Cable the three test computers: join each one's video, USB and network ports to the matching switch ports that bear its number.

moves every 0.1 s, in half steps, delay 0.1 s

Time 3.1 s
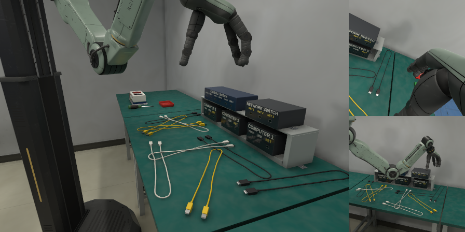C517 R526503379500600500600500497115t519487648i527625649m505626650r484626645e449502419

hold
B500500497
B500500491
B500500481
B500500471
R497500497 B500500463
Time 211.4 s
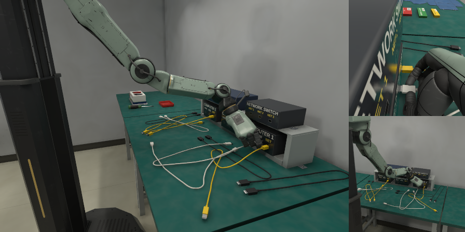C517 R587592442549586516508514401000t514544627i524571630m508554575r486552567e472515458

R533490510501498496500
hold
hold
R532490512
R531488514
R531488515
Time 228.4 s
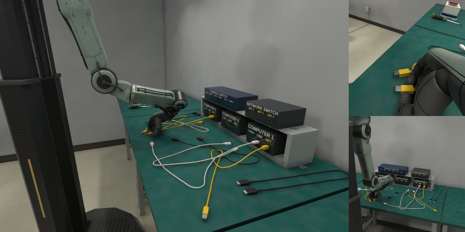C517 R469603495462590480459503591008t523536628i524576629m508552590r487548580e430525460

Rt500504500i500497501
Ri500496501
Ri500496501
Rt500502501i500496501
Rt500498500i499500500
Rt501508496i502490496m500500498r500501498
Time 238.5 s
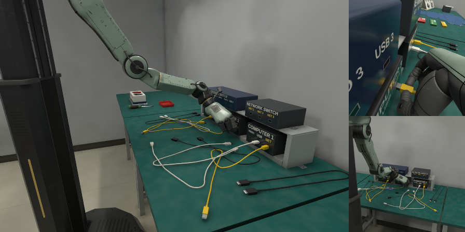C517 R572592480544589510527498404001t524542628i524569630m508554576r486552567e460512473

R513498505
R515498506
R518498509
R520496509
R520496509
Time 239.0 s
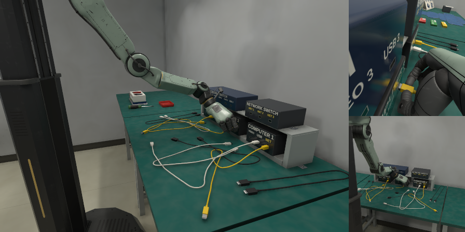C517 R573592480545589510527497404001t522542629i525570630m508554576r486552567e463510475

R516496510
Rt506525485i505475482
R512496509
hold
Rt506520489i504479487
R505498504t502508497i501491496
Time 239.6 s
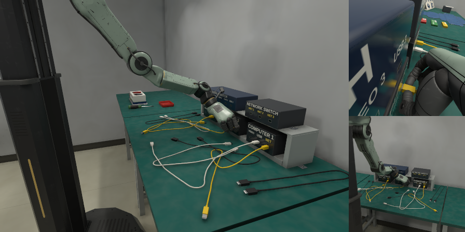C517 R575592481544589510527497404000t521543628i525570631m508554576r486552567e464508475

R497500501500500500500t500499500i500499500
R496500501i500501500
Rt500499500
Rt500499500i500500499
Rt500497500i500502500
Rt500496500i500503500
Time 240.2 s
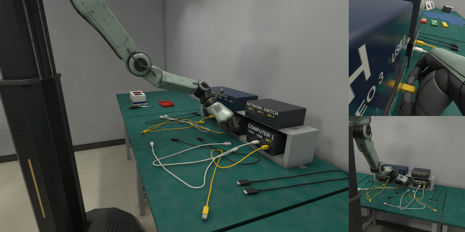C517 R574592481545589510527497404003t521541628i524572631m508554576r486552567e463509475

Rt500498500i500503499
R498498499i500501499m500500501r500500501
R491484495t501497500i500503500m500499506r500498506
R482466491i499503500m500500507r500497508
R467458486t501497500i499502500m500500507r500497508
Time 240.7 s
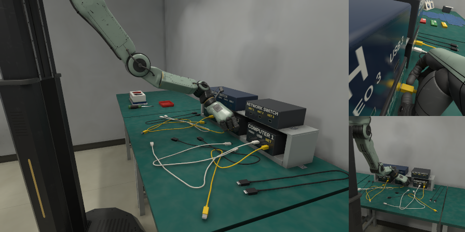C517 R573590481544589510527497404008t521538628i524576630m508554578r487551569e461511474

R456460482m500500507r500499506
R453466476m500499506r500500504
R458492457501498503500m500499504
R464526436504496508500
R471544434505494508500m500500501
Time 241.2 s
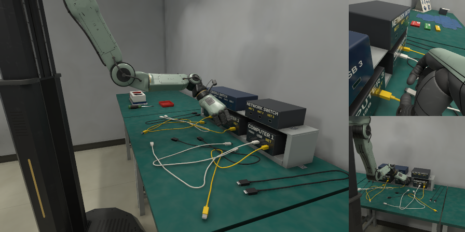C517 R562582474543589511528498404011t522535628i523578630m508553588r487548579e445520467

R479544446504496506500
R487536461503498503500
R491528473501498503500
R495516485
R498506495
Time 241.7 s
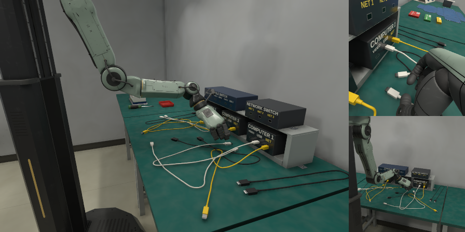C517 R557592460538591516531503405011t522535628i523578630m508552589r487548579e440522461

hold
hold
R505500504499508502500
R510504508499518502500
R521512512499526502500
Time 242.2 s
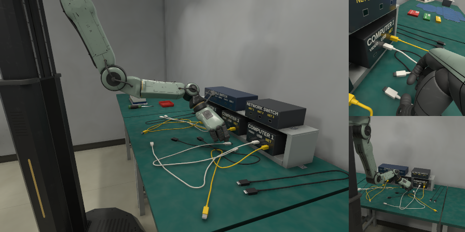C517 R556593460538591515529503404011t522535628i523578630m508552589r487548579e441522461

R527522514499528504500
R524528511499520504500
R515534506
R506530500
R501522498
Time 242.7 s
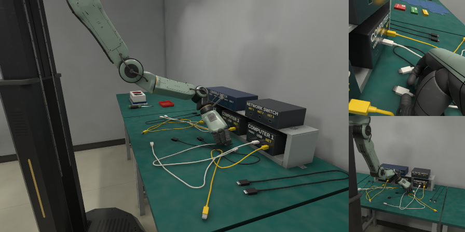C517 R562600462538592507511503401011t522535628i523578630m508552589r487548579e457514467

hold
R500504500
hold
hold
Rt500503501i500498501
Rt500504501i500496501
